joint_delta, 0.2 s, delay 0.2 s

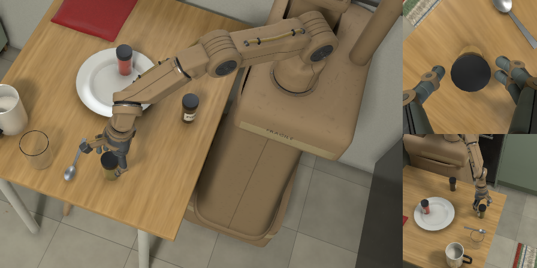R joints 49 73 51 -9 49 63, 380 -349 87, 19 -15 -97, -61 -79 0, 59, tips 0 -37 122, 10 36 123, -10 36 123. Torso joints 466. Camera 808 -89 1204, -46 -6 -89, -32 94 10

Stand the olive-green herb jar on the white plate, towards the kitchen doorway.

R500502501502495501492t500506500i500494500m500494500
